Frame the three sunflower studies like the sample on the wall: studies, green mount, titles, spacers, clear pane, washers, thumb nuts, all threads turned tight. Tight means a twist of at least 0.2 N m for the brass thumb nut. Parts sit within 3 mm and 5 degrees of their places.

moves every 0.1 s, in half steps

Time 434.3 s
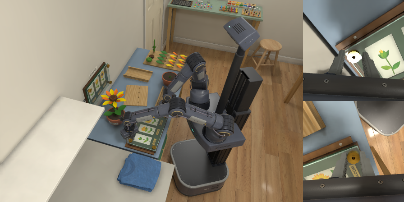C545 R536819523501600500581500442024e572691519 L473819468500600500579500561035e542724460

L502498500500476500500
hold
L502498500500500500500
hold
L502500500500500500465
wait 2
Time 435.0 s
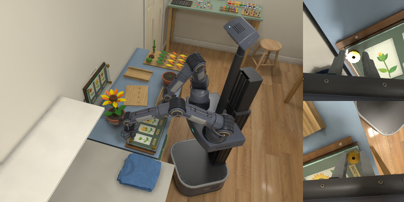C545 R536819523501600500581500442024e572691519 L473819468500600500577500564035e542724460

hold
hold
hold
L502498500500504500500
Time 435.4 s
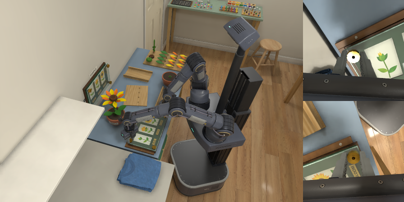C545 R536819523501600500581500442024e572691519 L473819469500600500577500564025e542724460

L502498500500528500500
L502498500500554500500
L500498500500566500500
L500498500500566500500
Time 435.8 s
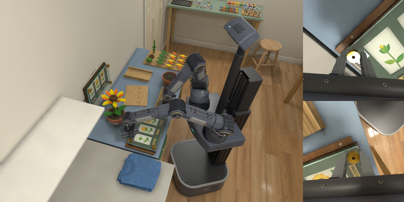C545 R536819523501600500581500442024e572691519 L473819469500600500595499533027e542724458

L500498500500542502500
hold
hold
L500498500500526500500
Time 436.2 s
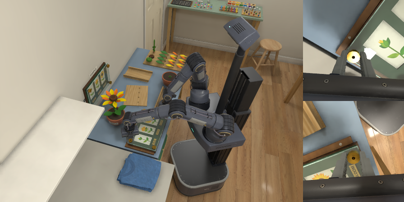C545 R536819523501600500581500442024e572691519 L473819469500600500598500520026e542724457

L500498500500554500500
L500498500500568500500
L500498498500562502500
L500498500500542502500
